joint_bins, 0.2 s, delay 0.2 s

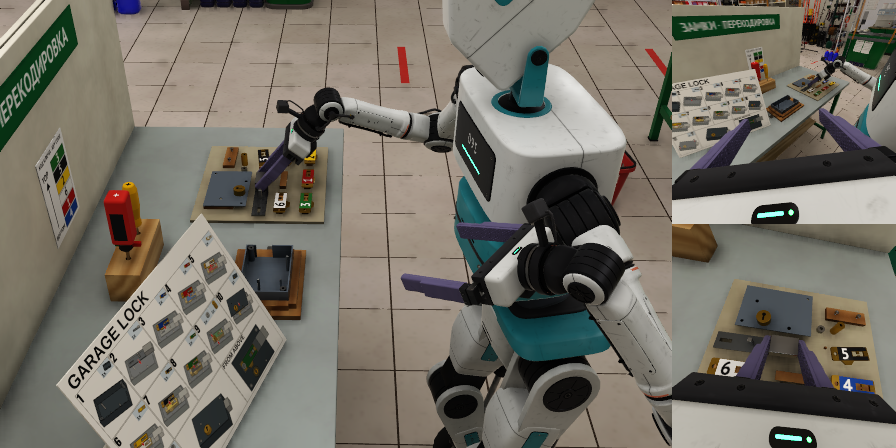R joints -3 43 14 114 -144 76 15, 497 -466 25, 62 -11 -78, -17 -99 0, 50. L joints -28 51 80 143 -49 81 -10, 275 247 319, 53 -74 -41, -78 -62 13, 128. Torso joints 388. Base. Camera 573 1113 1043, -13 -80 -59, -99 16 0

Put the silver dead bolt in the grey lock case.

140 129 118 144 124 147 144 79 128 128 128 128 128 128 128 255 128 128 128 128
